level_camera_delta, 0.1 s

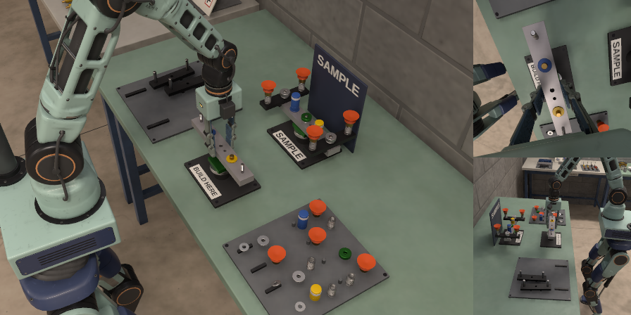R -45 964 986, 0 100 0, 86 0 51, 40. Base. Camera 1935, 0 72 70, 100 0 0

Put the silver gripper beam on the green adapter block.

R500507500500500500487 B500500500
